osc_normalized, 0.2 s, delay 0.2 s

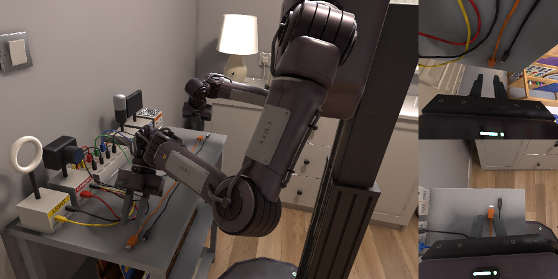R 411 -300 63, 6 -43 -90, -99 -10 -2, 24. L 417 277 60, 0 67 -74, -100 -6 -5, 24. Base. Camera 125 759 567, 19 -87 -45, -97 -24 5

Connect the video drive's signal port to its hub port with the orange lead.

[0.004, -0.006, -0.011, 0.005, 0.004, -0.007, 0.57, 0.001, -0.002, -0.005, 0.008, 0.008, -0.015, 0.57, 0.000, 0.000, 0.000]
